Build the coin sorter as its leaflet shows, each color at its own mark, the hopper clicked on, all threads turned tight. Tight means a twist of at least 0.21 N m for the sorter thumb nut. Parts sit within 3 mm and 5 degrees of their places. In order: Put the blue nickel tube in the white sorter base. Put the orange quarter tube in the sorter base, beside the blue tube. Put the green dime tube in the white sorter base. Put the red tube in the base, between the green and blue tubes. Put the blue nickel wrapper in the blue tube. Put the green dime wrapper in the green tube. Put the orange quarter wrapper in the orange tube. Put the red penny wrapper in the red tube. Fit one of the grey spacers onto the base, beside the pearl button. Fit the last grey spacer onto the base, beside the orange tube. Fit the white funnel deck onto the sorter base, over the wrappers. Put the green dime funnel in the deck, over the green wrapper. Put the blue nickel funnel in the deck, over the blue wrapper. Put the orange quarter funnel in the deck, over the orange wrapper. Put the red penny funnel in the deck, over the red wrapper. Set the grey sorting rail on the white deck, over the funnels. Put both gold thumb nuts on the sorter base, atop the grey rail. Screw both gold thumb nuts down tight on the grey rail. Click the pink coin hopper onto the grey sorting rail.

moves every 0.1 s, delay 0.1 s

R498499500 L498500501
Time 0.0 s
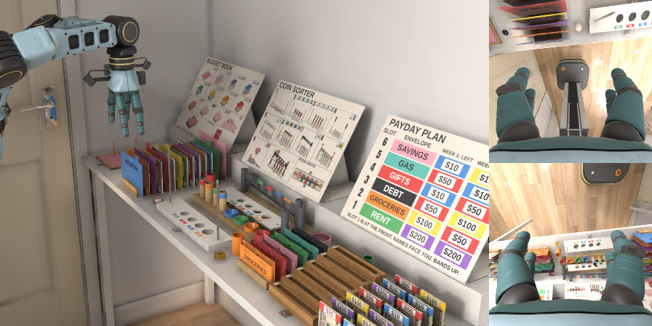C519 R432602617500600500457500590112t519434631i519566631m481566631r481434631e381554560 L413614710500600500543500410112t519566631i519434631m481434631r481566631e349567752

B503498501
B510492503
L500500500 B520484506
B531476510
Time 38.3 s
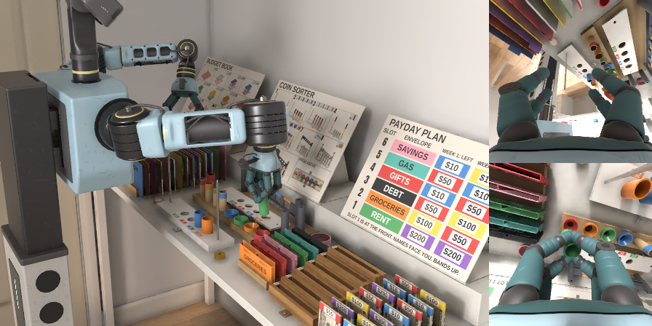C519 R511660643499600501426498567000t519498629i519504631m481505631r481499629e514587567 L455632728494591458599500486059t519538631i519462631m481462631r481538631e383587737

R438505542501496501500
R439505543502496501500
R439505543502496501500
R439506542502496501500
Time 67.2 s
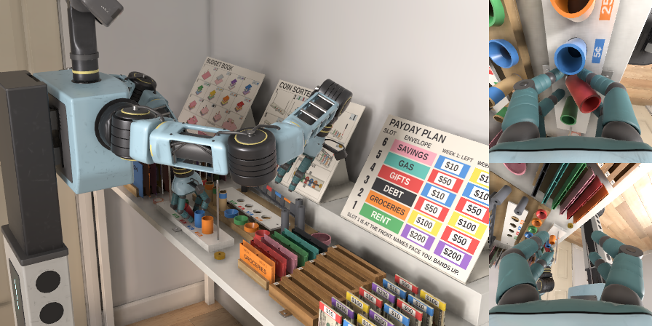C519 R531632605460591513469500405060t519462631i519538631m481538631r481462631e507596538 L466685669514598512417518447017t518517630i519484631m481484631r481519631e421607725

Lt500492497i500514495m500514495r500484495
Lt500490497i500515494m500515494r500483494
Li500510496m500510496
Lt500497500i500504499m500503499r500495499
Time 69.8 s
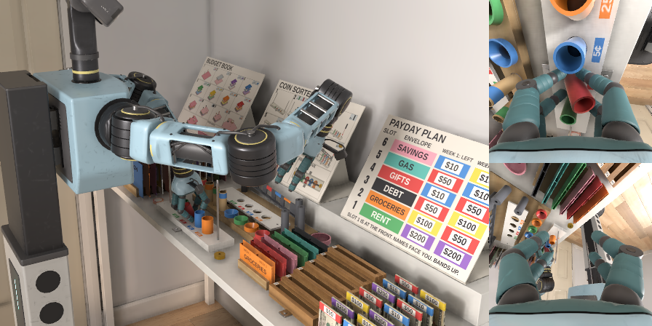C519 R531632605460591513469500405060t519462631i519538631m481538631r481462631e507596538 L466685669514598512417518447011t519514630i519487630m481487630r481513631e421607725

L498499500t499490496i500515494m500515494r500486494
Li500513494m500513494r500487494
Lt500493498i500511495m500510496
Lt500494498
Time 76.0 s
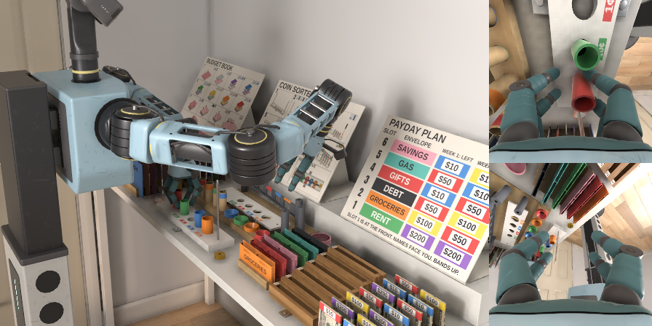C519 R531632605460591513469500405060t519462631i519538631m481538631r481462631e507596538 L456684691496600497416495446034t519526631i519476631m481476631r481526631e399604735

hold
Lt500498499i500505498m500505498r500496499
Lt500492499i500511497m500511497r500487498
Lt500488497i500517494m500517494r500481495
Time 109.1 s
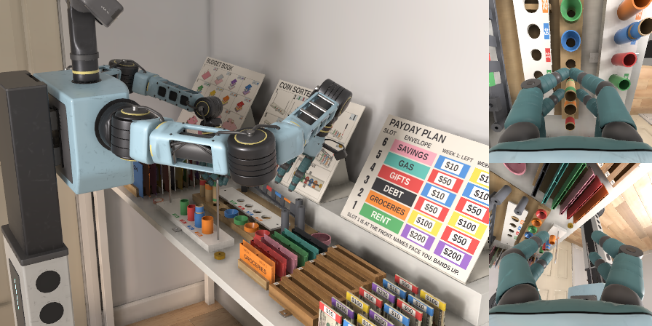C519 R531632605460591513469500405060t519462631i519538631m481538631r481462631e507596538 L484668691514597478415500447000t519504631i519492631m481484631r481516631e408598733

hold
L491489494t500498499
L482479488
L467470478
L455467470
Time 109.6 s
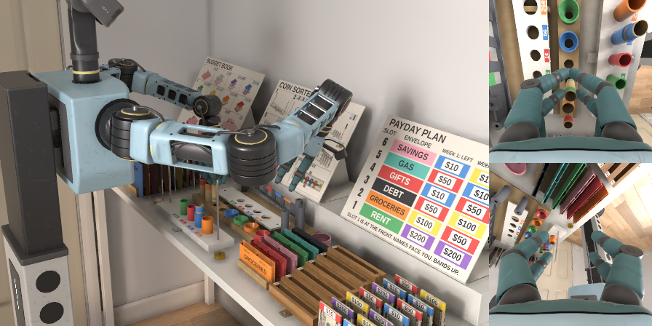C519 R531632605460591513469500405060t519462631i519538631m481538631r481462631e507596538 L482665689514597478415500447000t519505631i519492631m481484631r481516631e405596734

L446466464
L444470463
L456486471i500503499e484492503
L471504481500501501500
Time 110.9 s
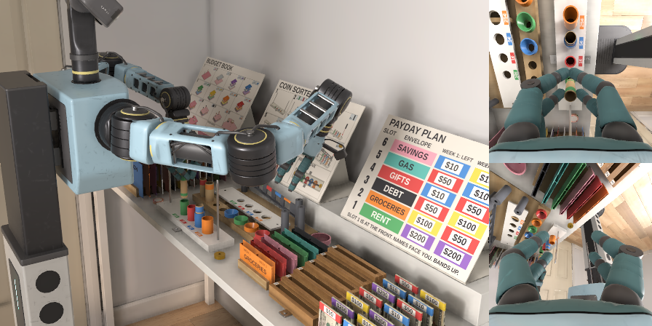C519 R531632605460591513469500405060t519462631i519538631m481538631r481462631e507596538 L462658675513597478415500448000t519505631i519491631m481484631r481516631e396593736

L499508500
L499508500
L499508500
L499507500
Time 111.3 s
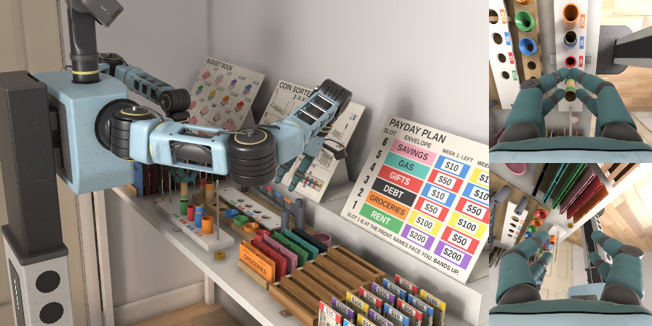C519 R531632605460591513469500405060t519462631i519538631m481538631r481462631e507596538 L462660675514597478415500448000t519505631i519491631m481484631r481516631e396594736

L499505500
hold
hold
hold
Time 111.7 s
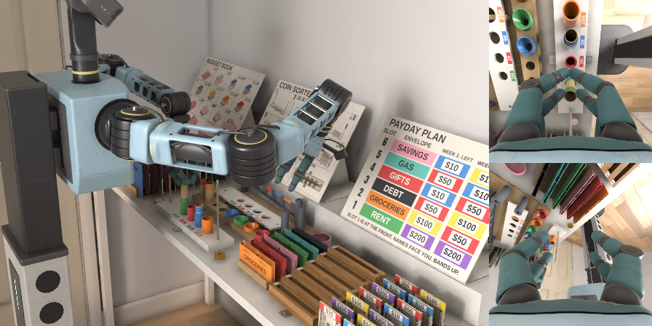C519 R531632605460591513469500405060t519462631i519538631m481538631r481462631e507596538 L462662675514597478415500448000t519505631i519491631m481484631r481516631e397595736

hold
L498507500
L498515500
L499524500500500499500
L499529500
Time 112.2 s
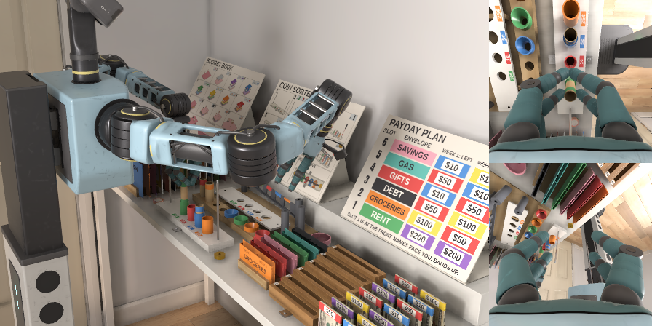C519 R531632605460591513469500405060t519462631i519538631m481538631r481462631e507596538 L462664675513597478415500448000t519505631i519491631m481484631r481516631e397596736

L499528500
L499522500
L498514500
L498507500
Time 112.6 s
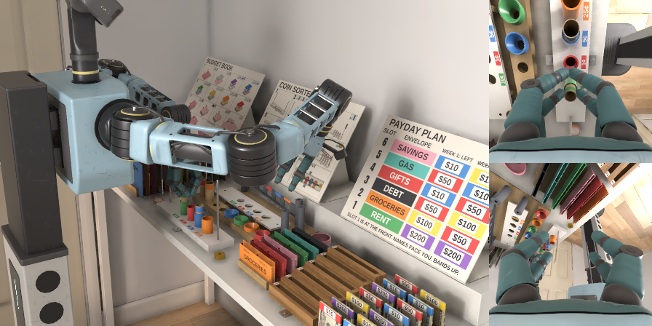C519 R531632605460591513469500405060t519462631i519538631m481538631r481462631e507596538 L462672675514597478415501448000t519505631i519491631m481484631r481516631e398600736

hold
hold
hold
Lt500500499i500502499m500504499r500496499
Lt500507500i500495499m500500499r500499499
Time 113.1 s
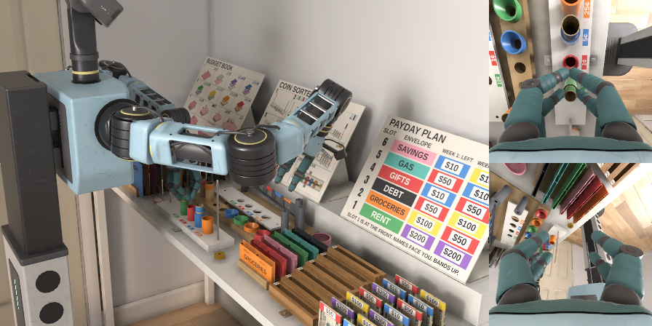C519 R531632605460591513469500405060t519462631i519538631m481538631r481462631e507596538 L461673675514597478415501448000t519505631i519491631m481484631r481516631e398600736

Lt500515501i500489501m500496500r500504500
Lt500516501i500487501m500495500r500505500
Lr500505500
Lt500504500i500495500r500503500
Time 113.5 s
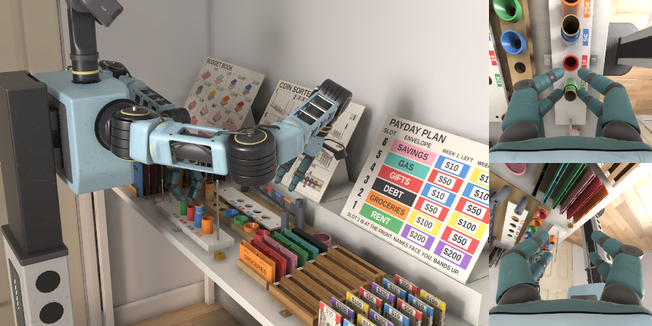C519 R531632605460591513469500405060t519462631i519538631m481538631r481462631e507596538 L461673675514597478415501448025t519521631i519480631m481480631r481520631e398600736

Lr500501500
Lt500499500
L499496500
L499491500i500501500
L502482505499500500500t500505500i500496500m500495500r500504500
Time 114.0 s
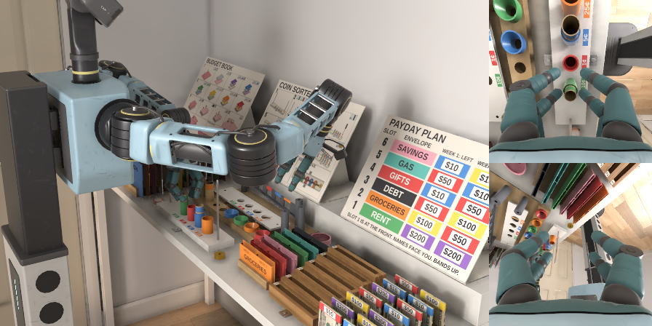C519 R531632605460591513469500405060t519462631i519538631m481538631r481462631e507596538 L462673676514597478415501448027t519521631i519478631m481479631r481521631e397600736

L507473513497500499500
L516470526494500497500r500504500
L526475540491500494500
L533484552489499493500e482497503
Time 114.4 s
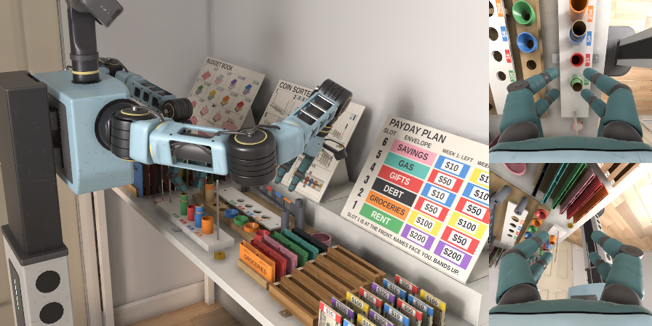C519 R531632605460591513469500405060t519462631i519538631m481538631r481462631e507596538 L466665681516595474415500448035t519526631i519475631m481474631r481526631e393597737

L537492559487499492500
L533499554488499493500
L525507541491500494500
L515510525
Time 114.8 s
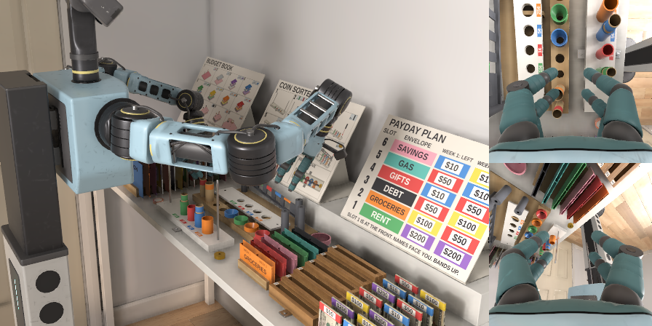C519 R531632605460591513469500405060t519462631i519538631m481538631r481462631e507596538 L476663698523589462415499447036t519526631i519474631m481474631r481526631e390598737

hold
L502505505
L500501501500499499500
hold
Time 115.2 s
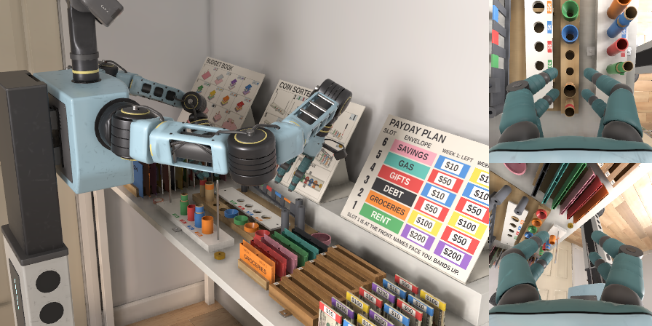C519 R531632605460591513469500405060t519462631i519538631m481538631r481462631e507596538 L478666701525588460415500448036t519526631i519474631m481474631r481526631e391600737

hold
L499500500
L499504500
L500512500
L500518499
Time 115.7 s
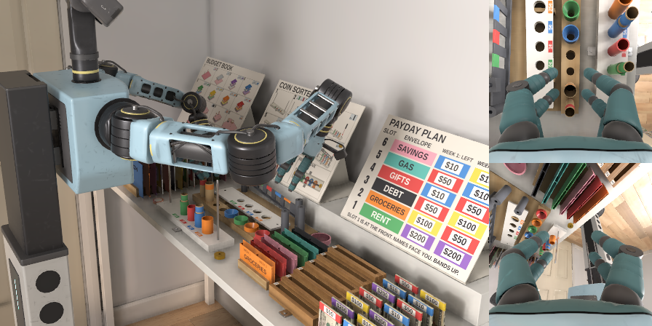C519 R531632605460591513469500405060t519462631i519538631m481538631r481462631e507596538 L478666701525588460415500447036t519526631i519474631m481474631r481526631e391600737

L500521499
L499518500t500494500i500505500m500505500r500495500
L499512500
Lt500494500i500505500m500505500r500495500
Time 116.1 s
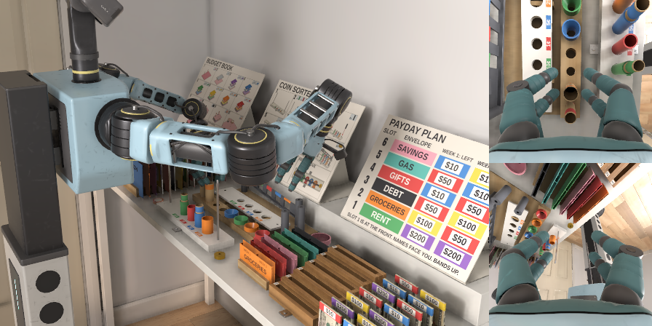C519 R531632605460591513469500405060t519462631i519538631m481538631r481462631e507596538 L478672701525588460415500447031t519523631i519476631m481476631r481524631e392602736

Lt500494500i500505500m500505500r500495500
Lt500494500i500505500m500505500r500495500
L499500500t500494500i500505500m500505500r500495500
Lt500494500i500505500m500500499r500501500
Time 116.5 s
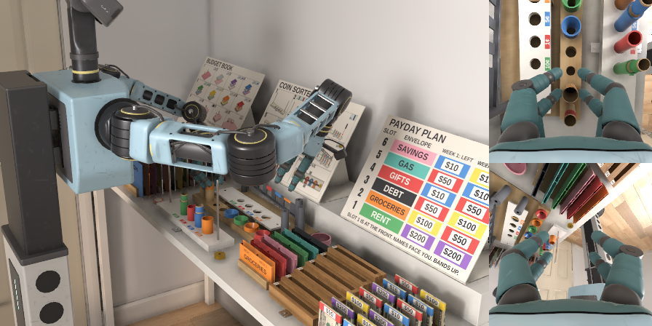C519 R531632605460591513469500405060t519462631i519538631m481538631r481462631e507596538 L478673701525588460415500447017t519516631i519482631m481480631r481520631e392603736

Lt500494500i500505500r500501500
Lt500494500i500505500
Lt500494500i500505500
Lt500495500i500505500m500499501
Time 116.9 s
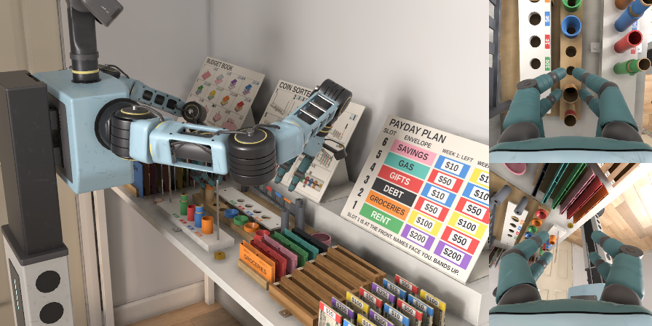C519 R531632605460591513469500405060t519462631i519538631m481538631r481462631e507596538 L478673701525588460415500447004t519508632i519488631m481480631r481521632e392603736

Li500505500
Li500505500
Lt500497499i500504499m500504499r500495499
L499496499t500495498i500506497m500507498r500492498
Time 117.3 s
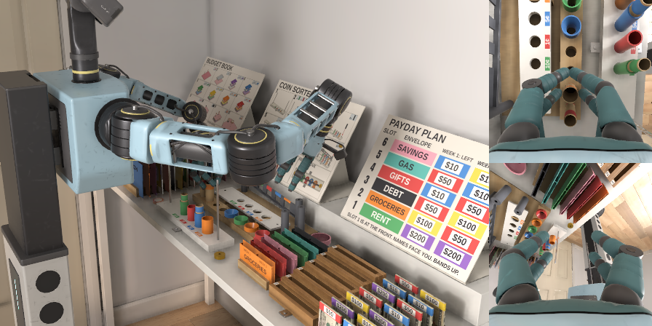C519 R531632605460591513469500405060t519462631i519538631m481538631r481462631e507596538 L478673701525588460415500447000t519505632i519492632m481479631r481520631e392603736

L499489499t500499499i500504499m500506499r500494499
L499483499t500496498i500506498m500505499r500495499
L499481500t500495498i500507497r500495498
L499485500m500505498
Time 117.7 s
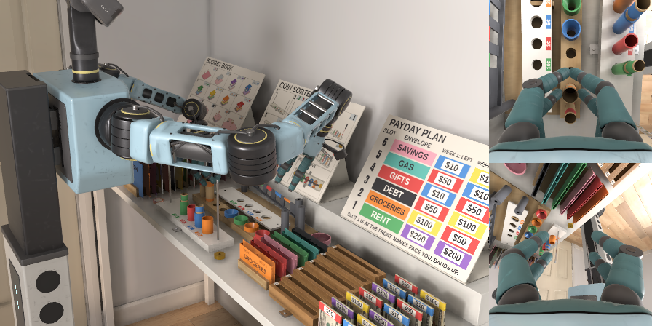C519 R531632605460591513469500405060t519462631i519538631m481538631r481462631e507596538 L478669701525588460415500447000t519505631i519492632m481480631r481519631e391601737

hold
L499495500
Lt500496498i500506497
hold
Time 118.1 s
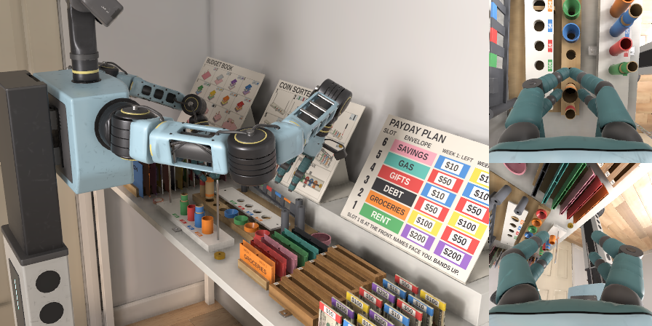C519 R531632605460591513469500405060t519462631i519538631m481538631r481462631e507596538 L478667701525588460415500447000t519504631i519492631m481480631r481519631e391601737

Lt500497498
hold
L499495495i500505498
L499488488
L500480474
L500475458e512489499
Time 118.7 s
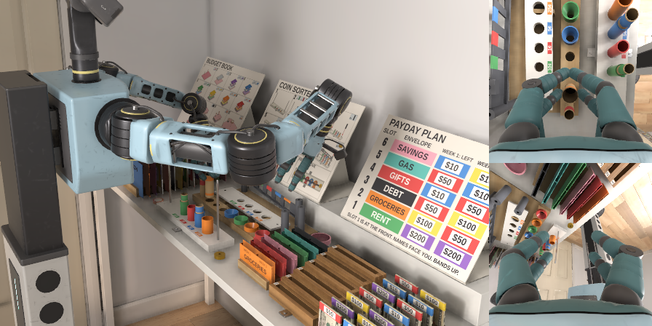C519 R531632605460591513469500405060t519462631i519538631m481538631r481462631e507596538 L478665698525588460415500447000t519505631i519492631m481480631r481519631e391600737

L500473444
L500473437t500497499
L500474434
L500474433t500498499i500504498
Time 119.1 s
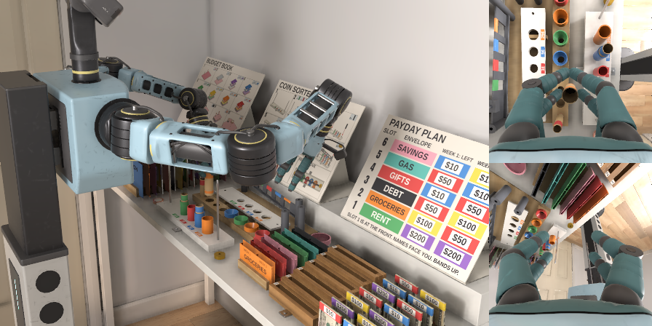C519 R531632605460591513469500405060t519462631i519538631m481538631r481462631e507596538 L479657681525589461415501447000t519505631i519492631m481480631r481519631e397596736

L500476432
L500478431e542487485
L500488431e545488481
Re501500501 L500500433e547494478
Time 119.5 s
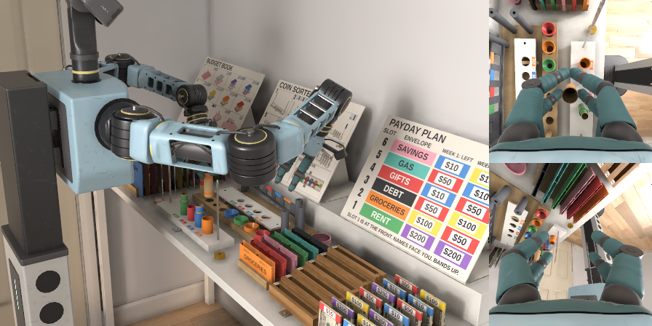C519 R531632605460591513469500405060t519462631i519538631m481538631r481462631e507596538 L480650660525589461415500447000t519505631i519492631m481480631r481519631e410593732

L499512444
L498520463
L498521482
L498515494
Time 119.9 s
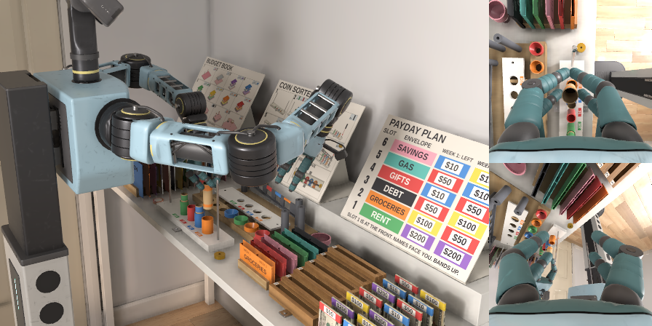C519 R531632605460591513469500405060t519462631i519538631m481538631r481462631e507596538 L480655645525589461415500447000t519505631i519492631m481480631r481519631e420594727

L498508499
hold
hold
hold
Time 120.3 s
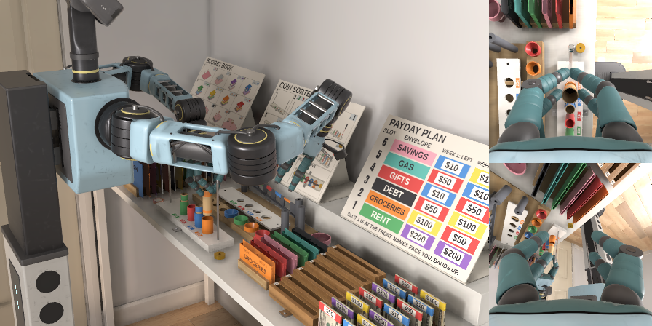C519 R531632605460591513469500405060t519462631i519538631m481538631r481462631e507596538 L480657645525588460415500447000t519505631i519492631m481480631r481519631e420595727

Li500503498
hold
L499501501
L499504501
L499507500
L498508500
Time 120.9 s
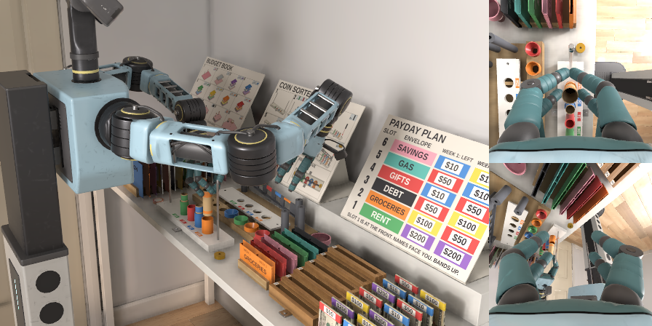C519 R531632605460591513469500405060t519462631i519538631m481538631r481462631e507596538 L480657645525588460415500447000t519505631i519492630m481480631r481519631e420595727

L498508500
L498508500
L499506500
hold
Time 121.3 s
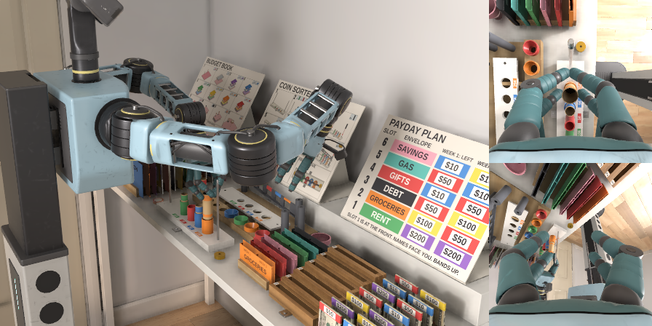C519 R531632605460591513469500405060t519462631i519538631m481538631r481462631e507596538 L480660645525588460415500447000t519505631i519492630m481480631r481519631e420597726

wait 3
Lt500499499
hold
hold
L498507500t500498499
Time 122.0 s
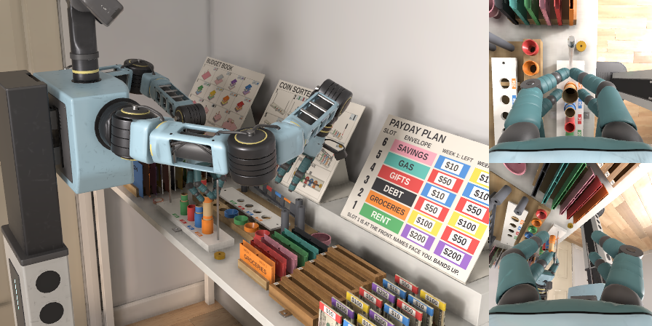C519 R531632605460591513469500405060t519462631i519538631m481538631r481462631e507596538 L480661645525588460415500447000t519505631i519492630m481480631r481519631e420597726

L498514500501500499500
L498524500
L498529500
L498527500
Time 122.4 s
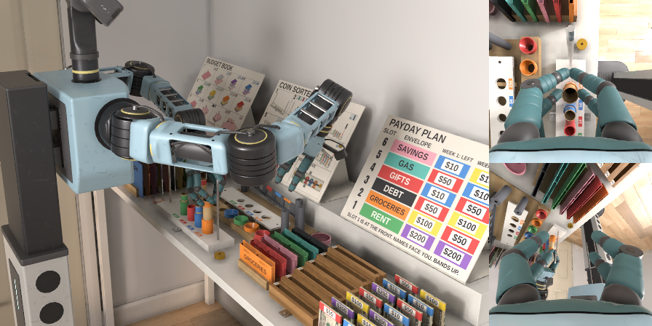C519 R531632605460591513469500405060t519462631i519538631m481538631r481462631e507596538 L480666645525588461415501447000t519505631i519492630m481480631r481519631e421599726

L498522500
L498513501
hold
hold
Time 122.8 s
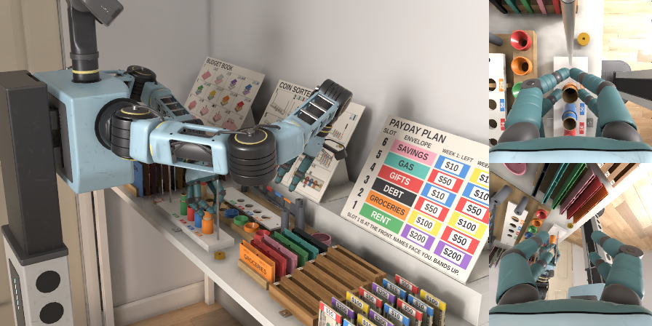C519 R531632605460591513469500405060t519462631i519538631m481538631r481462631e507596538 L480672645526588461415501447000t519505631i519492630m481480631r481519631e421602725

hold
L499500500i500504499
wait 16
Li500503498
hold
hold
Lm500505499
Lt500504500i500498500m500503499r500498499
Lt500515501i500488501m500498500r500502500
Lt500521501i500482501m500496500r500505500
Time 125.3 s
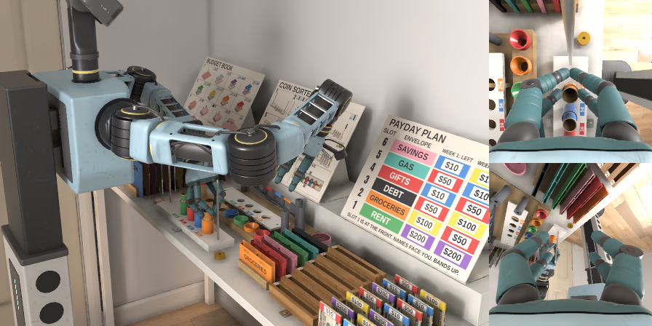C519 R531632605460591513469500405060t519462631i519538631m481538631r481462631e507596538 L480672645526588461415501447000t519507631i519491630m481480631r481519631e421603725

Li500484501m500495500r500505500
Li500491500m500497500
Lt500502500
hold
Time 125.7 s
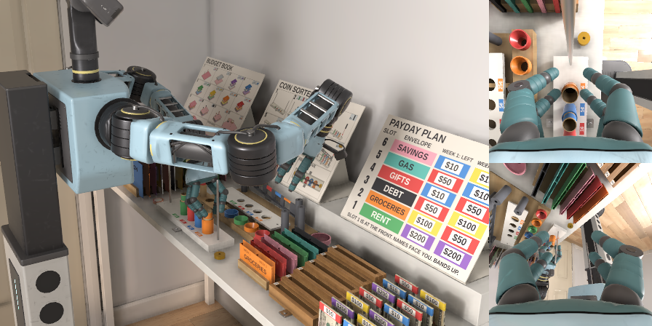C519 R531632605460591513469500405060t519462631i519538631m481538631r481462631e507596538 L480672645526588461415501447036t519527632i519474631m481476631r481524631e421603725

L499498500t500499500i500501500
L499493500i500501500
L499487502500499500500i500499500
L497478511500492500500t500496499i500505499m500506499r500494499
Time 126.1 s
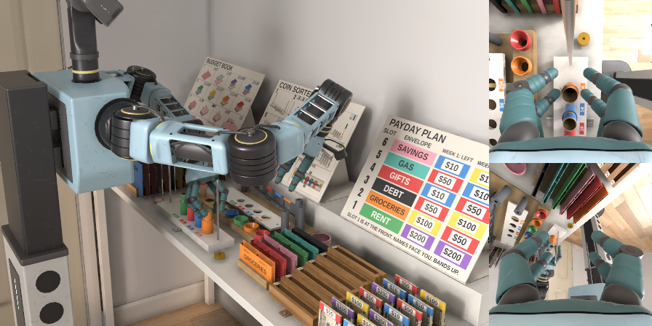C519 R531632605460591513469500405060t519462631i519538631m481538631r481462631e507596538 L480671645526588461415501447035t519526632i519475631m481476631r481524631e421602725

L496473522500484500500t500499500i500501500m500501500r500499500
L494475535500474500500t500496499i500506499m500505499r500495499
L494481546500466500500t500499500i500500501m500498500r500501500e466488519
L493489553500460500500e463493518
